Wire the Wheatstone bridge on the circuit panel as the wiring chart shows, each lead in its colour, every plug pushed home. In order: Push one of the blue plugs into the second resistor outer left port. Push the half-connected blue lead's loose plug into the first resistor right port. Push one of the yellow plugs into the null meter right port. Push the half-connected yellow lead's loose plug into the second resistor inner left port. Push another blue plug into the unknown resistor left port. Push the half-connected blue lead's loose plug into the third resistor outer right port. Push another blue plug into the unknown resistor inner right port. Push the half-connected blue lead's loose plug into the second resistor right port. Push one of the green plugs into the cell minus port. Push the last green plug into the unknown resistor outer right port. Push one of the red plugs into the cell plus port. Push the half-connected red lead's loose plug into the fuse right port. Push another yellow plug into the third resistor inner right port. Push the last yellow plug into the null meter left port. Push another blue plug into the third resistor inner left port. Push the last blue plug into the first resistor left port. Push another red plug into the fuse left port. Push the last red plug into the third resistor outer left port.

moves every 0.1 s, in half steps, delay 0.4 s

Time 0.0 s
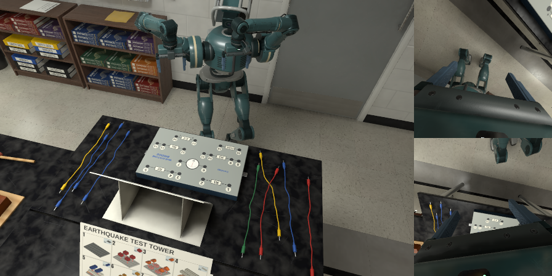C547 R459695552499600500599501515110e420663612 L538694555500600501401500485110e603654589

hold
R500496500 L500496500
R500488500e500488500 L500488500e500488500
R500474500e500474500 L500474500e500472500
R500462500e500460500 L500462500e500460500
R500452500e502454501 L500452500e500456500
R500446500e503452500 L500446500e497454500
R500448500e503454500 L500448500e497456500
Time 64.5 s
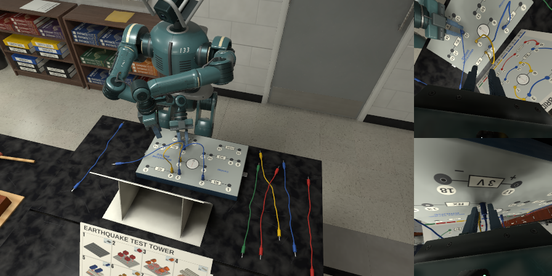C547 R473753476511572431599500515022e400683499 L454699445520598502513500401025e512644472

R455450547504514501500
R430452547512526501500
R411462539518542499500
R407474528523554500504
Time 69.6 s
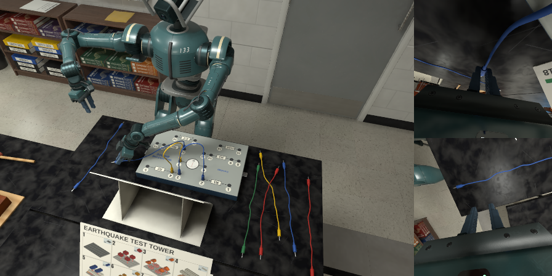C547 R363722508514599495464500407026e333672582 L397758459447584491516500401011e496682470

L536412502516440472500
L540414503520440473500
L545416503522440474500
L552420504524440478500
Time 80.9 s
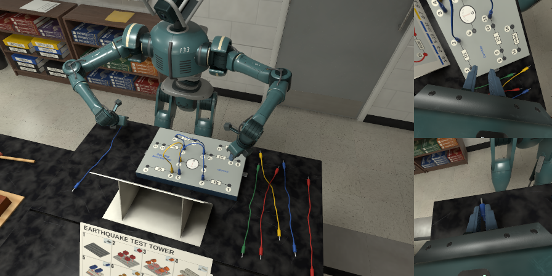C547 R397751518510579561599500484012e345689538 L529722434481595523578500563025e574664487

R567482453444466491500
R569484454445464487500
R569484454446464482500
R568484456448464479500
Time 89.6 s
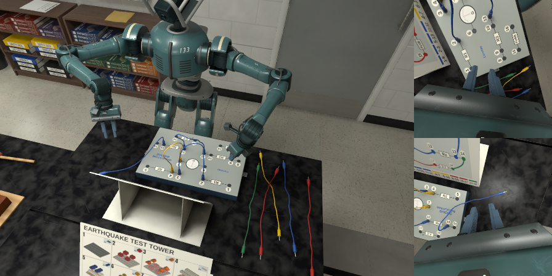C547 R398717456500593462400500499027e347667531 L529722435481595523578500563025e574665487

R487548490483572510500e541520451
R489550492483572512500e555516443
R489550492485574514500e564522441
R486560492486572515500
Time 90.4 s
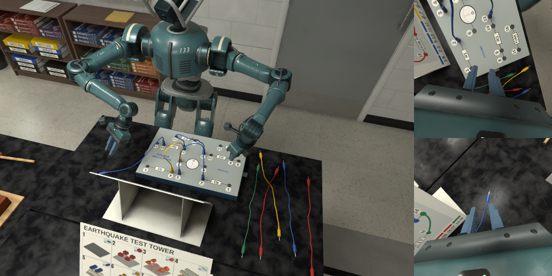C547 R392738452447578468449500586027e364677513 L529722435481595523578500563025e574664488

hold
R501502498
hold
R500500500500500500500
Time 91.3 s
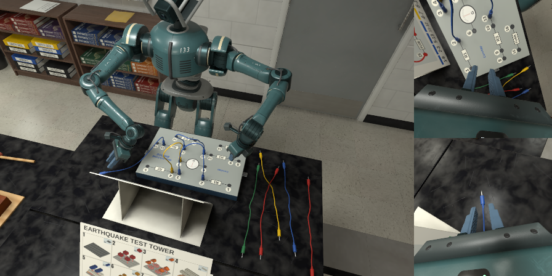C547 R388753450437574479468500595027e372687510 L529722435481595523578500563025e574664488

R477530490499492504500
R486524495499496502500
R495514496
R498506499
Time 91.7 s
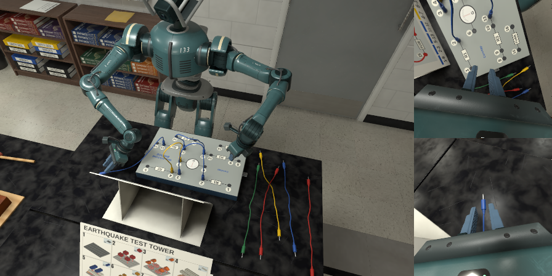C547 R382761447435571472460500592027e371691511 L529722434481595523578500563025e574664488

hold
hold
R500502500500500500474
hold
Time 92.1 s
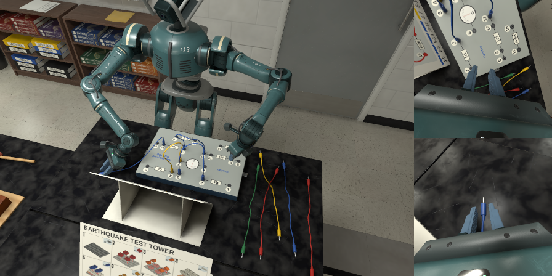C547 R379765446435569470458500591026e371692512 L529722435481595523578500563025e574664488

hold
hold
hold
hold
hold
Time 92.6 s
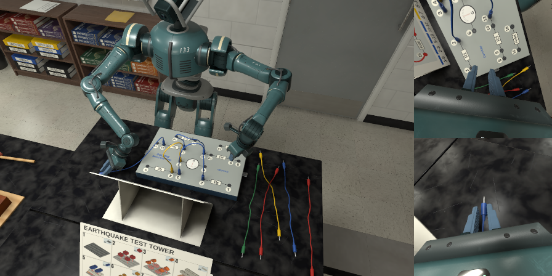C547 R379765446435569469458500591013e371692512 L529722434481595523578500563025e574664487

hold
R499472502
R501442508502502497500
R511416518507506488500e470448507
R524412528511510476500e467444511
R536418522515516459500
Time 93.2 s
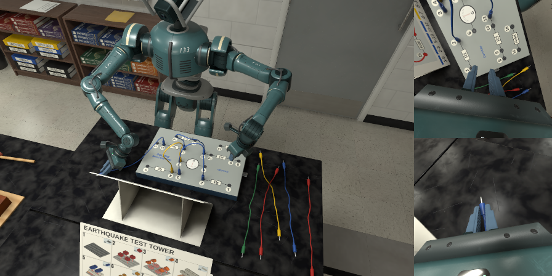C547 R379765446435569470458500591012e370691512 L529722435481595523578500563025e574665487

R543430512521520446500
R553444502524522438500
R564456498521524436500
R574470498516524435500
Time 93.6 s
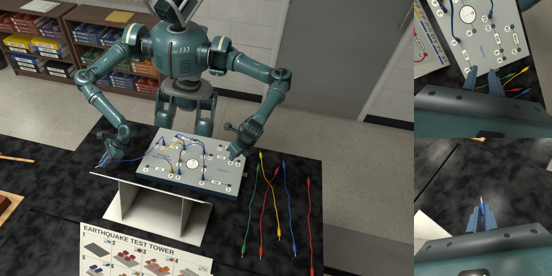C547 R383748450443578476462501593012e363681514 L529722435481595523578500563025e574665488

R578480499513524435500
R580490500509522434500
R581496498506522435500
R581502498505524434500
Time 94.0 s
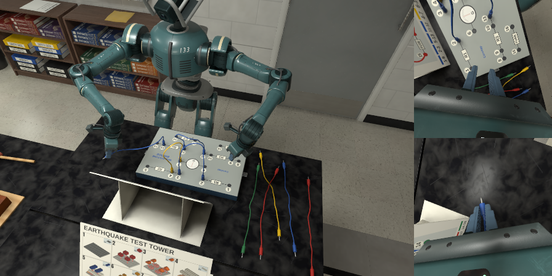C547 R395737451481598496478500598012e363680514 L529722435481595523578500563025e574665488

R581506498503522435500
R578514499499522437500
R573522499497520443500
R554534501497514460500
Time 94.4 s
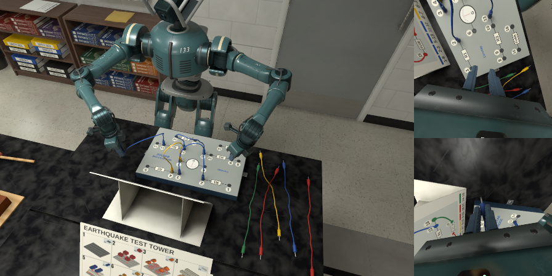C547 R412735450528596501494500600012e362688516 L529722435481595523578500563025e574664487

R537544500498506479500
R520546500
R509538502
R502522501
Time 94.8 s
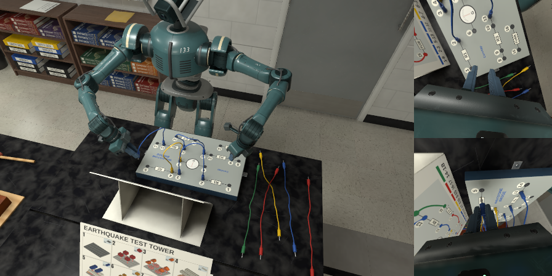C547 R427738450565576494509500600012e362701522 L529722435481595523578500563025e574665487

R500508500
hold
hold
R500502500
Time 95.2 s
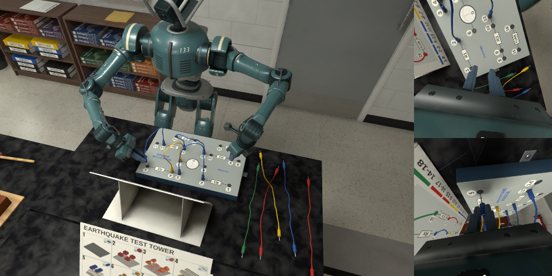C547 R431746450569572493511500599012e364705523 L529722434481595523578500563025e574665487

R503506500
R503510500
R501512498
R500510500
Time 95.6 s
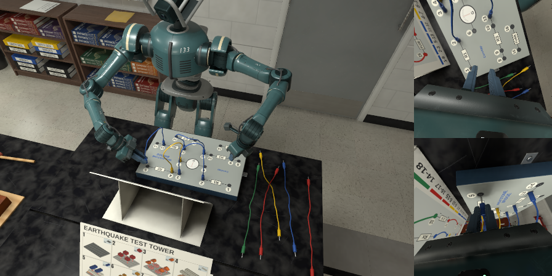C547 R431747450569572493511500599012e364705522 L529722435481595523578500563025e574665487

R500508500
R500506500
hold
hold
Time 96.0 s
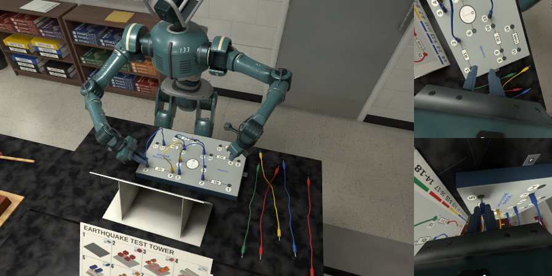C547 R431749450569572493511500599012e365706522 L529722435481595523578500563025e574665487

hold
R499512502
R499522502
R499528502
R499528502
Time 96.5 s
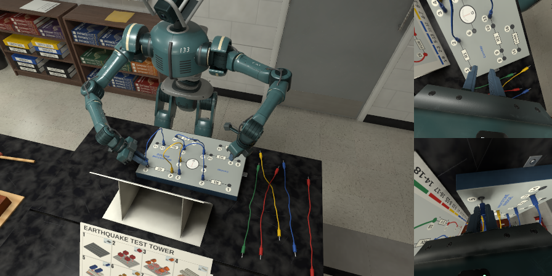C547 R431750450569572493511500599012e365706522 L529722435481595523578500563025e574665487

R499526502
R499526502
hold
R499520502
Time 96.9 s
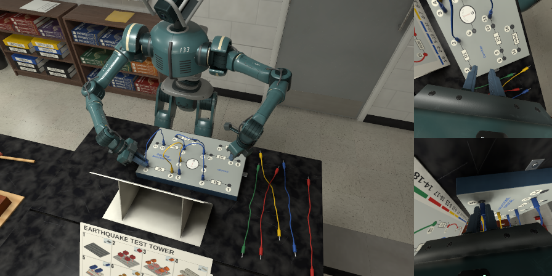C547 R431752450570571492511500599012e366708523 L529722435481595523578501563025e574664487

hold
hold
R499508502
R499500502
R499498502
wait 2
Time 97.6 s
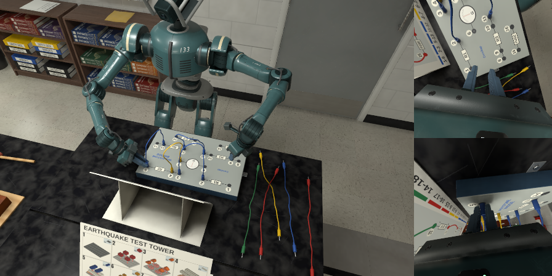C547 R431753450570571492511500599012e366708523 L529722435481595523578501563025e574665488

hold
R499498502500500500510
hold
hold
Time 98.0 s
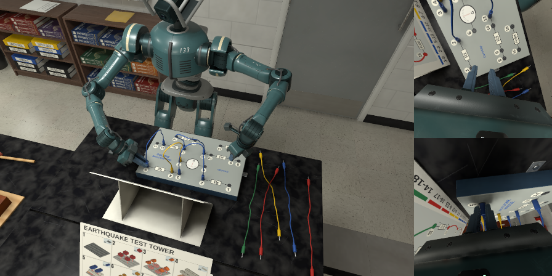C547 R431753450569572492511500599012e366708523 L529722434481595523578500563025e574665488

hold
R497496500
R479478502
R456456502500498503500
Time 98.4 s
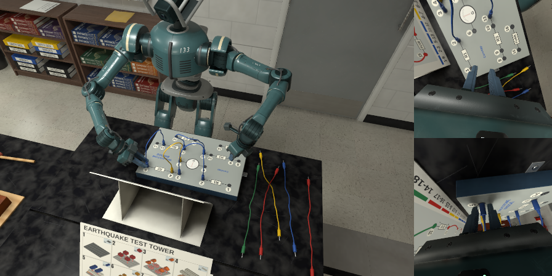C547 R431753450569572492511500599022e365708523 L529722435481595523578500563025e574664488

R434442501500484513500
R422440497500466523500
R418450483498452533500
R418462473496444539504
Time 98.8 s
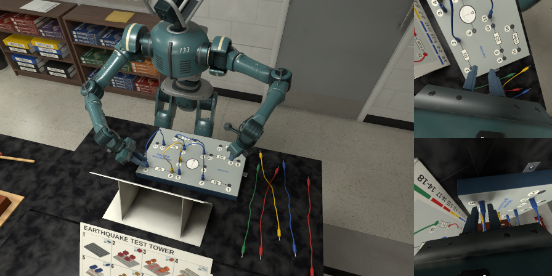C547 R427749450568573493511500599022e363705524 L529722435481595523578500563025e574665488

R417466468493442540500
R414468471489442539500
R414470488481442538500
R417470511478442536500
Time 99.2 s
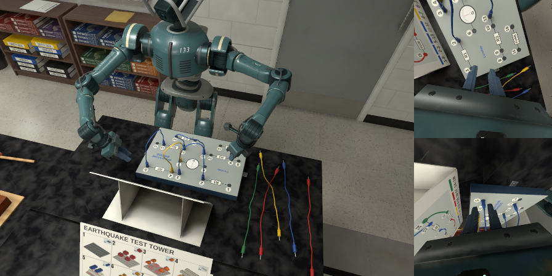C547 R410738447551586510480501598023e366692515 L529722435481595523578500563025e574665487

R426470539476442532500
R441472559475444531500
R451474573471444526500
R457476578470446523500
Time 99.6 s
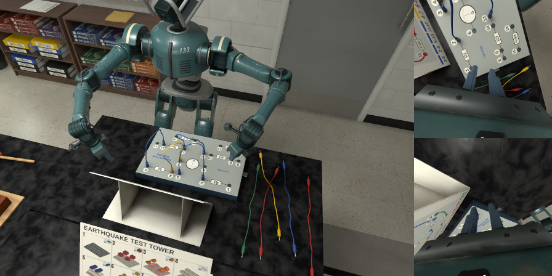C547 R393731445521597514442501581026e367681511 L529722434481595523578500563025e574665487

R453474573472454517500
R452472561479464512500
R467480538489480504500
R488494513
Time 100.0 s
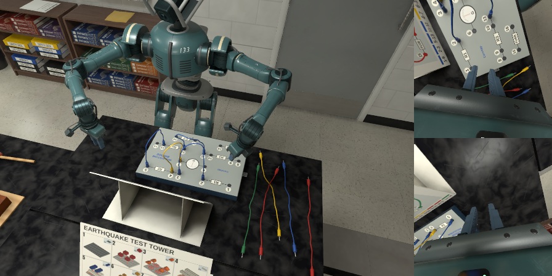C547 R381726459498600497414500552026e349678528 L529722435481595523578500563025e574665487

R499500502
hold
R500500500
B499502499
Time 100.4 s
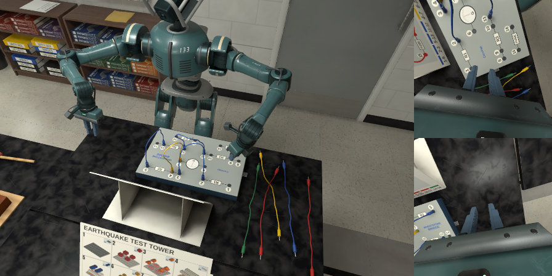C547 R375722468495599486407500536026e341676540 L529722435481595523578500563025e574665488

B498506496
B497511492
B496515489
B494519486
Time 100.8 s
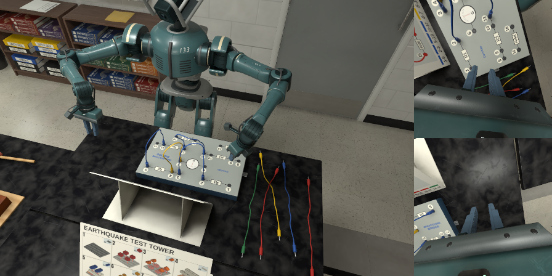C547 R375722468495599486407500537026e342676540 L529722435481595523578500563025e574665487

B493523483
B492527480
B492531477
B491533475
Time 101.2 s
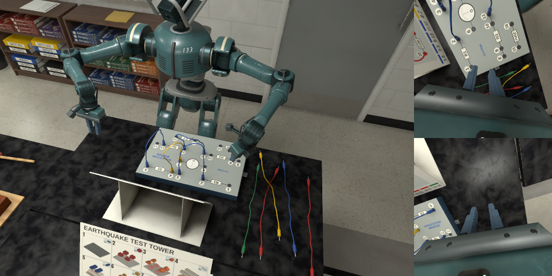C547 R378722471494599487408500539026e347676544 L531722433482595524580500560025e578665484

B490535474
B490537473
B490538472
B489539471
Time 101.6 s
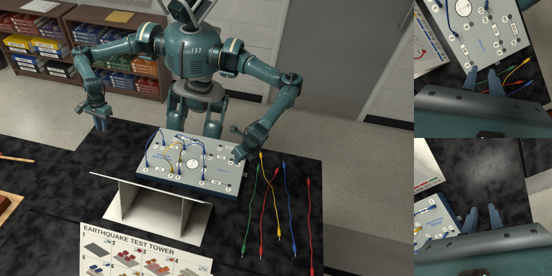C547 R384722477493599487411500545026e358676552 L535722429483595525584500555025e585664477

B489539471
B489539471
B490538472
B490537473
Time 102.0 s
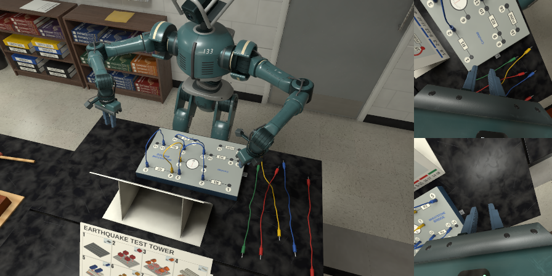C547 R394722484492599488415500552026e373676561 L539722423485595526588500548025e593665468

B490535475
B491532477
B492529478
B493525481
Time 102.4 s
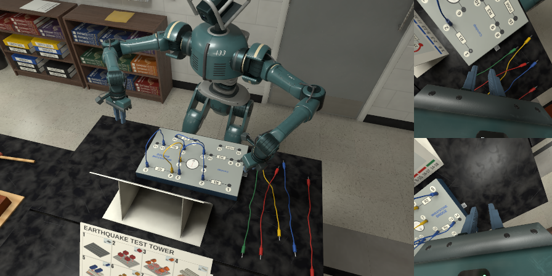C547 R403722490491599488420500559026e390676568 L544722418488595527591500540025e601665457

B494521484
B495517487
B496513490
B497508494
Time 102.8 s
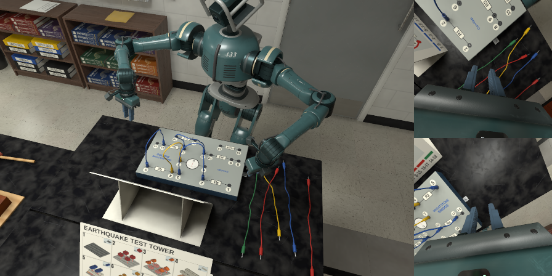C547 R411722494491599489423500564026e403676573 L547722413489595528594500534025e607665449

B499504497
hold
hold
hold
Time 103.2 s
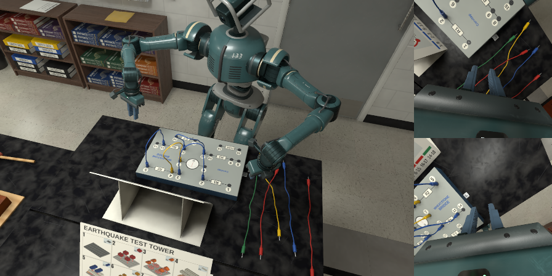C547 R415722496490599489425500567026e409676575 L548722411490595528595500532025e609665445

hold
L497512518494520498500
L494522535485540496500
L490522540480556497500
L488514533478564499500
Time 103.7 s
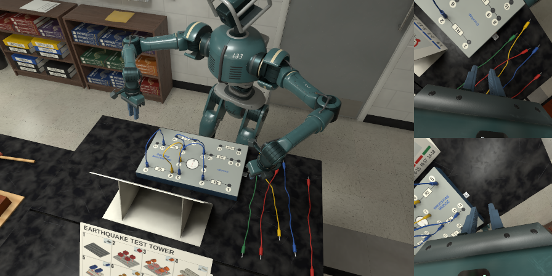C547 R415722496490599489426500567026e409676575 L548722411490595528595500531025e609665445

L486512529476568502500
L484512528476568505500
L484512528477568508500
L483510530480568510500
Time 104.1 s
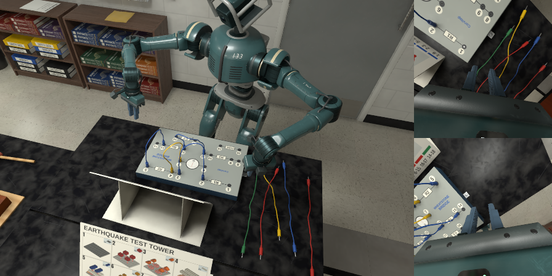C547 R415722496490599489426500567026e409676575 L546725417499598519600500501025e610665445

L485512531480568513500e523502512
L487512530482568514500e532502517
L491514528484568518500
L496514529487568520500
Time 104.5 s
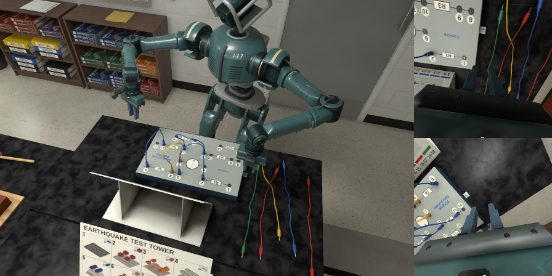C547 R415722496490599489426500567026e409676575 L543728423501600502588500453025e613666446

L504516528489568522500
L512516524492566521500
L521516518495568524500
L528516513496568525500
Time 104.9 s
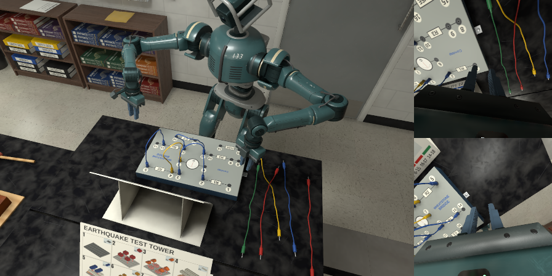C547 R415722496490599489426500567026e409676575 L540731429487599492555500416025e621668451

L530514507499568524500
L531514505503568522500
L530514503506570522500
L532514501506570522500
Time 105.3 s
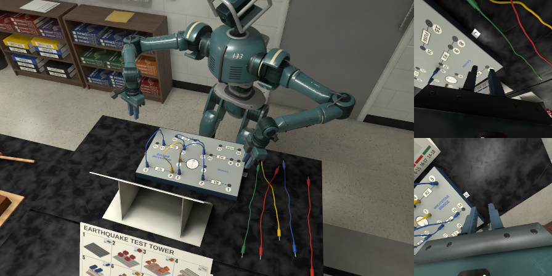C547 R415722496490599489426500567026e409676575 L543734434468595498509501400025e632672460

L532514501509568522500
L530514503513568520500
L530516503515570516500e459500457
L529520504516570515500e447498451
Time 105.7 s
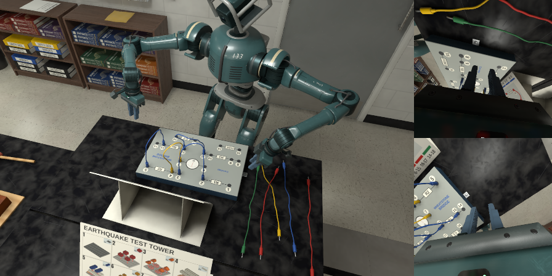C547 R415722496490599489426500567026e409676575 L550737435457588520460501408025e635673463

L526522505519570512500
L525524506520570510500
L520530510522570507500
L518536513522566504500
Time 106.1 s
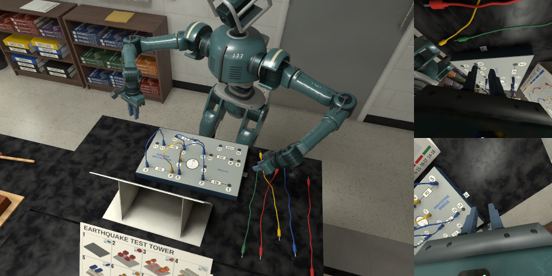C547 R415722496490599489426500567026e409676575 L557740435462578549422500438025e628673456

L513550520516548502500
L511560526509530502500
L507544520
L501516508500504500500
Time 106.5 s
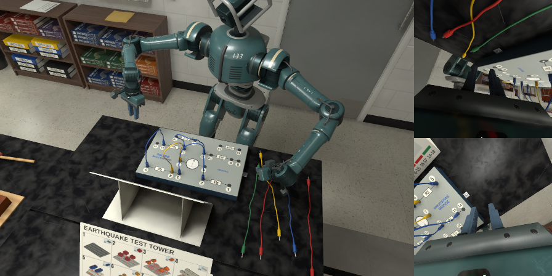C547 R415722496490599489426500567026e409676575 L561745437488566574401500483025e611677445

L500502500
hold
L499504504
L500520530500504500500
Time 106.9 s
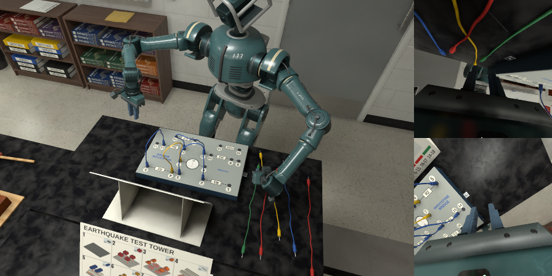C547 R415722496490599489426500567026e409676575 L563755441501561579400499502025e606681444

L502538554500510500500
L501542558500512500500e503506502
L500536550500510500500e497506500
L501528533e496506499
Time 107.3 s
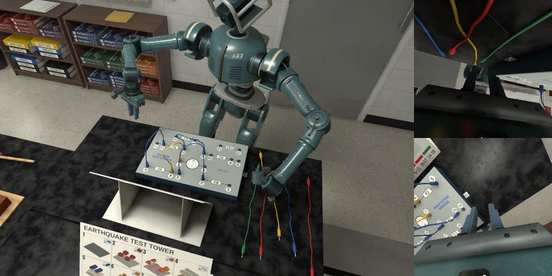C547 R415722496490599489426500567026e409676575 L563755442502562579400499503025e606682444

L501524518e497508500
L500516507
L501512506
hold
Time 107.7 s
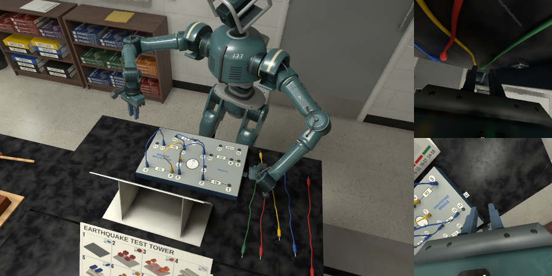C547 R415722496490599489426500567026e409676575 L563763453508561578401500511025e606683444

L501512506499500502500
hold
hold
hold
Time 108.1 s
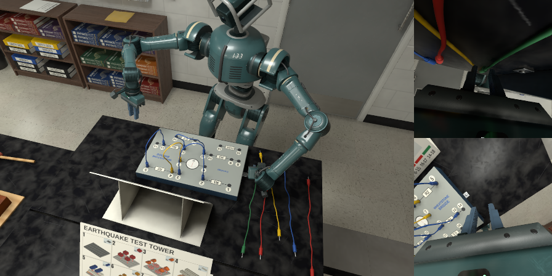C547 R415722496490599489426500567026e409676575 L563765454509561579401500511026e606684444

hold
L502508504
L500504503500500503474
hold
